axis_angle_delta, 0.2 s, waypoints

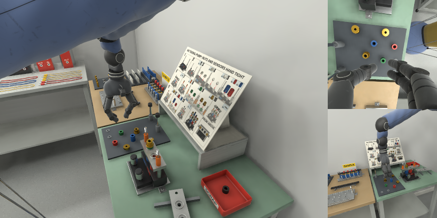R 618 -43 970, -6 1 -100, -94 33 6, 26, tips 0 -25 176, 15 23 178, -15 23 178. Camera 285 -696 1435, 57 63 -53, 73 -68 -2

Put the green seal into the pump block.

position: -0.2 0.9 -4.2; rotation: 0.44 -0.11 -0.89 1.1; gripper: 2.6; thumb: 0.0 0.0 0.0; index: 0.0 0.0 0.0; middle: 0.0 0.0 0.0
